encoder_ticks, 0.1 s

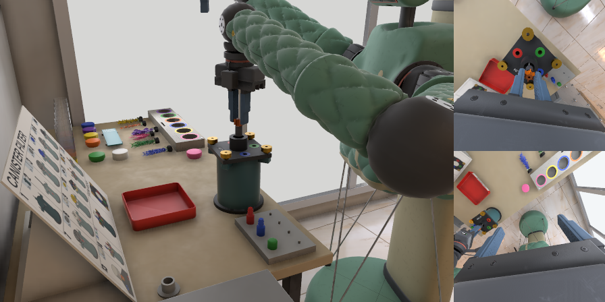R joints 127 41 -88 107 -55 105 -104, 609 -123 458, 0 0 -100, -9 -100 0, 110. L joints 100 56 -78 130 107 -101 -60, 554 202 223, 0 -1 -100, -68 73 -1, 20. Torso joints 466. Base. Camera 674 1056 481, -10 -92 -37, -99 11 -1
3494,2509,1041,3262,1420,3241,867,110,3188,2681,1162,3528,3269,896,1361,20,466,0,0,2048

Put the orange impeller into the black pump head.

3494,2509,1041,3262,1420,3241,867,110,3182,2685,1163,3531,3264,905,1359,15,466,0,0,2048
